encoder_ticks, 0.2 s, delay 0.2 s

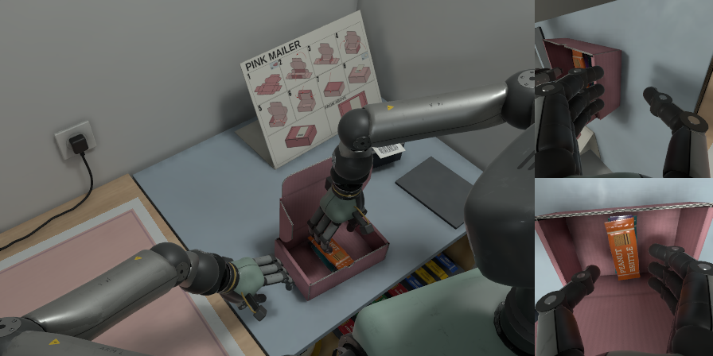R joints 93 19 -108 93 -72 1 63, 524 -68 106, 1 2 -100, -19 98 2, 58, tips 0 -39 145, 23 37 147, 0 37 147, -23 38 147. L joints 79 59 -110 116 -31 3 57, 456 114 87, 10 -64 -77, -10 76 -64, 47, tips 0 33 145, 23 -32 147, 0 -31 147, -23 -32 147. Torso joints 780. Base. Camera -78 323 1059, 63 -23 -74, -35 -94 0
3100,2268,823,3107,1232,2062,2761,58,0,-39,145,23,37,147,0,37,147,-23,38,147,2952,2718,799,3363,1700,2081,2702,47,0,33,145,23,-32,147,0,-31,147,-23,-32,147,780,0,0,2048

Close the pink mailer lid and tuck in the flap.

3200,2370,774,3165,1260,2156,2607,54,0,-38,145,23,36,147,0,36,147,-23,36,147,2882,2666,805,3323,1803,2073,2692,48,0,34,145,23,-32,147,0,-31,147,-23,-32,147,780,0,0,2048
